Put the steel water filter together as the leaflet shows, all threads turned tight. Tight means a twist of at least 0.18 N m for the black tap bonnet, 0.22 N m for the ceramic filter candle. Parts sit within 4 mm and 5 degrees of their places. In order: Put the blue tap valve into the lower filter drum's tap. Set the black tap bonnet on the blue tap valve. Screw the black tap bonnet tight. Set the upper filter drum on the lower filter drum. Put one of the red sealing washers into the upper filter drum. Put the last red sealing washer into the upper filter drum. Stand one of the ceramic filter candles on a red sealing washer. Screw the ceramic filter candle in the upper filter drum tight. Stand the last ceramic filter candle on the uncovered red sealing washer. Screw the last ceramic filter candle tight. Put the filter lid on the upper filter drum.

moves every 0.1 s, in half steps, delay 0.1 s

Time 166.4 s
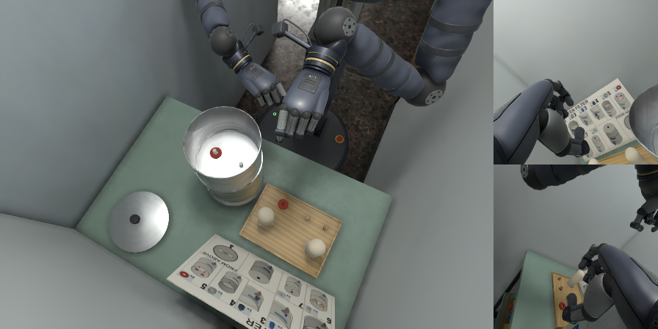C569 R508679363536587465562450439029t516517607i516577607m506544574r490540566l479540559e447640466 L510637318480586454535550579025t517481607i516425608m506456574r490460566l479461559e595654360

B500500580
B500500577
B500500572
B500500567
B500500562
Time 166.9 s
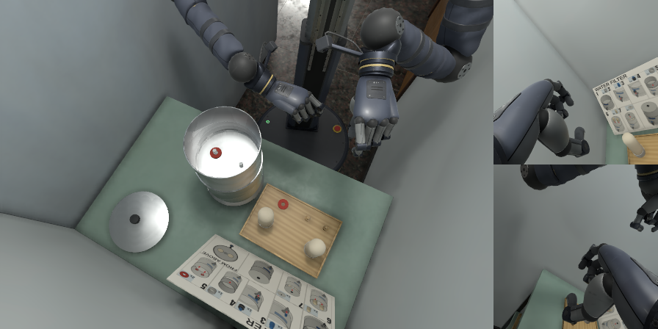C569 R528679354544587477577450460029t516517607i516577607m506544574r490540566l479540559e440640435 L544637312494586450510550586025t517481607i516425608m506456574r490460566l479461559e612654377

B500500557
B500500550
B500500543
L498500501 B500500535
B500500528
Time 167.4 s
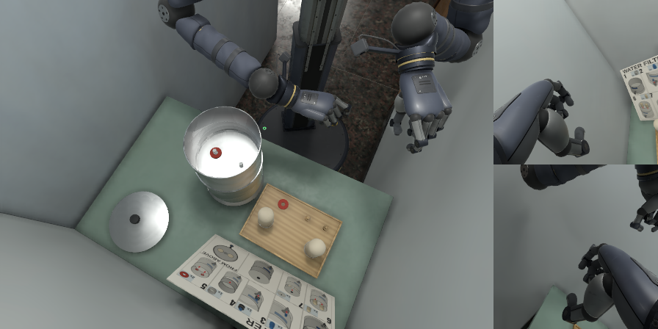C569 R544679352548587487583450477029t516517607i516577607m506544574r490540566l479540559e441640413 L567637314504586450493550586025t517481607i516425608m506456574r490460566l479461559e621654391

R498498501 L497500500 B500500520
B500500511
R497500500
hold
hold
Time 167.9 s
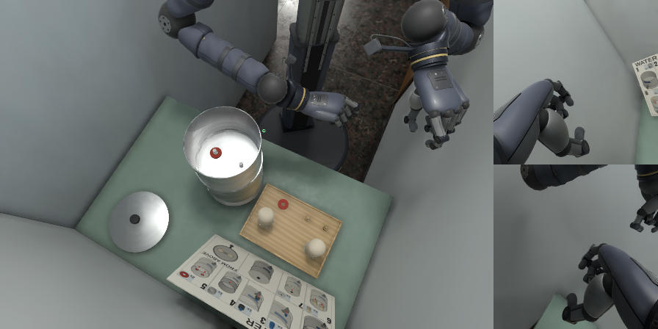C569 R548679352549587490585450482029t516517607i516577607m506544574r490540566l479540559e441640406 L574637315507586450487550585025t517481607i516425608m506456574r490460566l479461559e623654396

hold
L500500500
hold
hold
R495486484
R487472464502498503500
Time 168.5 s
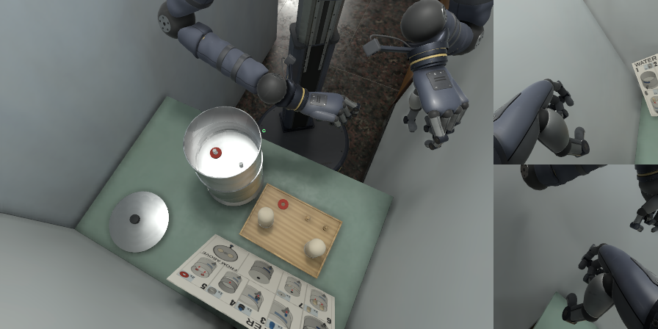C569 R548679351549587490585450482029t516517607i516577607m506544574r490540566l479540559e441640406 L574637315507586450487550585025t517481607i516425608m506456574r490460566l479461559e623654395

R479456440506496511500
R476446423508494517500
R473448420510496523500
R473456425511502527500
R474468437512518529500
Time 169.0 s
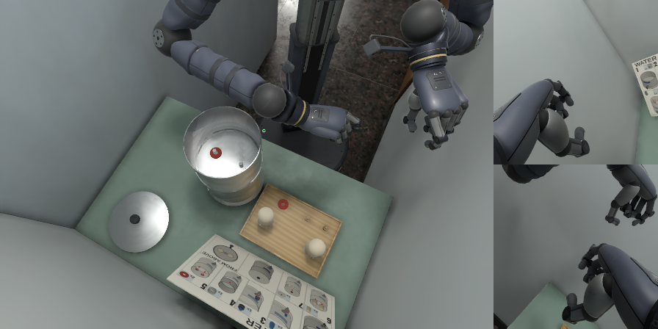C569 R542667334536593497591464482029t516517607i516577607m506544574r490540566l479540559e441639389 L574637315508586450487550585025t517481607i516425608m506456574r490460566l479461559e623654395

R476476446515536529500
R475486451514546527500
R473494452514548525500
R471506456517548522500e528516481
R469516460517548519500
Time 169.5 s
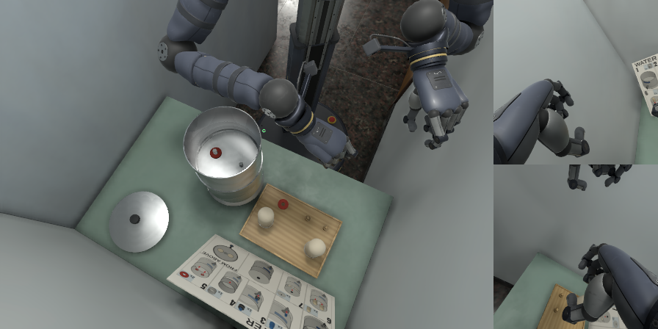C569 R533663319512599502584491447029t516517607i516577607m506544574r490540566l479540559e445638377 L574637315508586450487550585025t517481607i516425608m506456574r490460566l479461559e623654395

R469524466518550517500
R471530472517552512500
R474534477516552511500
R475538481515552509500
R478540484512552506500
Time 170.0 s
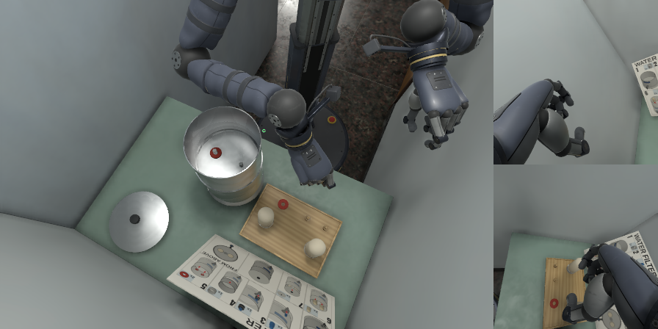C569 R525671312503599515550511414029t516517607i516577607m506544574r490540566l479540559e452643375 L574637315508586450487550585025t517481607i516425608m506456574r490460566l479461559e623654395

R479540489511552504500
R480540490508554504500
R481542492507554502500
R482542493507554502500
R484542495504556502500
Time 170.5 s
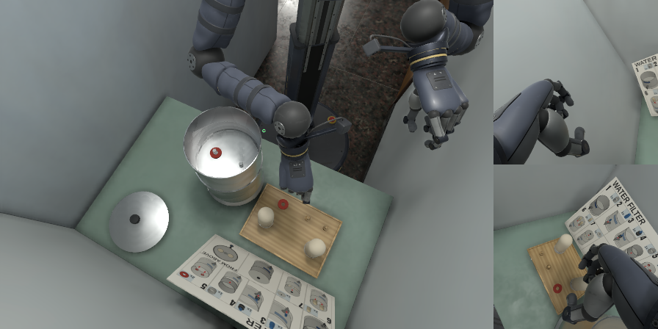C569 R520682309510597521503521402029t516517607i516577607m506544574r490540566l479540559e460649380 L574637315508586450487550585025t517481607i516425608m506456574r490460566l479461559e623654395

R485542497500556503500
R486542498500554503500
R486544498498554504500
R487544500499554506500
R490544500498554507500
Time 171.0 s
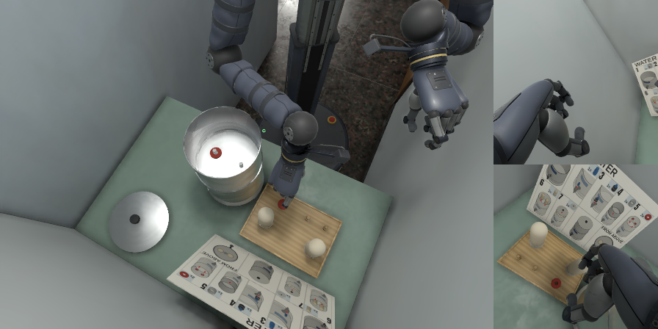C569 R516694308517597514453521414029t516517607i516577607m506544574r490540566l479540559e471655386 L574637315508586450487550585025t517481607i516425608m506456574r490460566l479461559e623654395

R492544499498554507500e547512509
R493546501496554508500e532506493
R493548501497554510500e520500477
R492548499499554511500e524498472
R492550499500556510500e543500477
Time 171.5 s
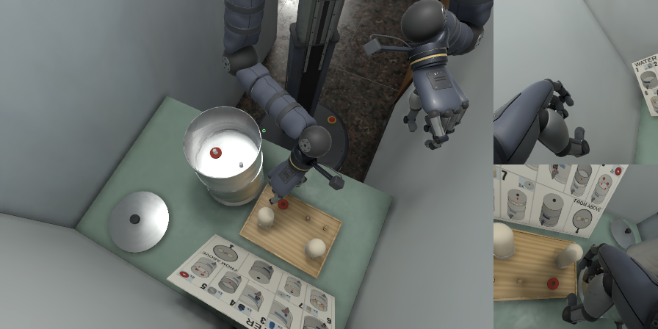C569 R513706307515599504416515448029t516517607i516577607m506544574r490540566l479540559e481657387 L574637315508586450487550585025t517481607i516425608m506456574r490460566l479461559e623655395

R494554499500556510500e557502479
R496558501500552510500
R496566501500538513500
R497576500501524514500
R497580500501512512500
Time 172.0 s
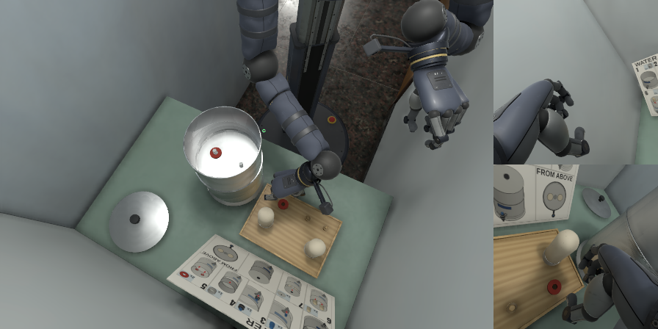C569 R512723307505600499401505489029t516517607i516577607m506544574r490540566l479540559e495657380 L574637315508586450487550585025t517481607i516425608m506456574r490460566l479461559e623655395

R497574500502506509500
R498558501
R500540503
R500520503
hold
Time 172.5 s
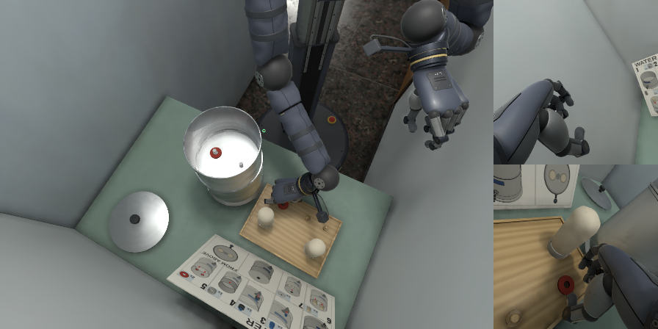C569 R511739307499600500400500493029t516517607i516577607m506544574r490540566l479540559e503654373 L574637315507586450487550585025t517481607i516425608m506456574r490460566l479461559e623655395

R500500500
hold
R500502500
R500516500e498494484
R500532500500502497500e502486470
R499536498e510484467
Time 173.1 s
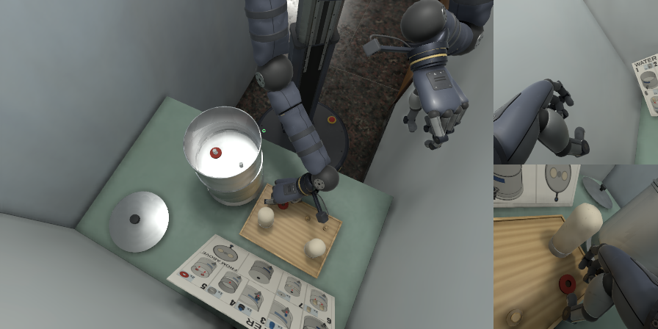C569 R511740307500600500400500493029t516517607i516577607m506544574r490540566l479540559e503653371 L574637315507586450487550585025t517481607i516425608m506456574r490460566l479461559e623655395

R502528499e515486473
R500514500e509494485
R500504500e502498496
hold
hold
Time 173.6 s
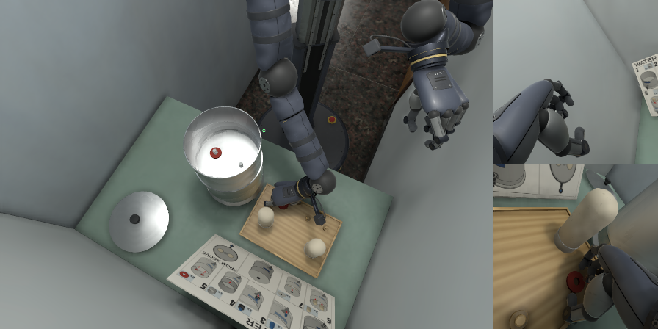C569 R511746307501600500400501494029t516517607i516577607m506544574r490540566l479540559e505651366 L574637315507586450487550585025t517481607i516425608m506456574r490460566l479461559e623654396

Rt500504500i500496501
R500502503t501505500
Ri501495501
R502502503500500500500t501503500i501495501
Ri500495501
